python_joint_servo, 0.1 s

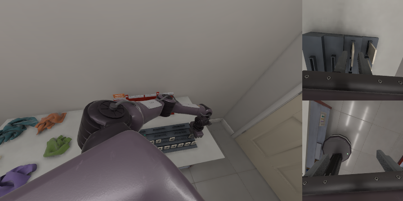R joints -19 125 24 122 -71 28 140, 398 -321 444, 0 0 -100, 0 -100 0, 110. L joints 57 18 -80 41 -65 -19 -98, 557 183 75, 0 0 -100, -41 -91 0, 24. Torso joints 928. Base. Head 57 46. Camera 100 66 840, 37 58 -73, 84 -55 0
right.servo_j([-0.336, 2.181, 0.412, 2.129, -1.246, 0.480, 2.439])
right.gripper.move(0.110)
left.servo_j([1.001, 0.314, -1.388, 0.722, -1.143, -0.338, -1.708])
left.gripper.move(0.024)
torso.move(0.928)
base.move(0.000, 0.000, 0.000)
head.move(0.994, 0.811)

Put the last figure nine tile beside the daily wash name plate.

left.servo_j([1.003, 0.311, -1.389, 0.716, -1.143, -0.336, -1.710])
left.gripper.move(0.000)
head.move(0.992, 0.811)
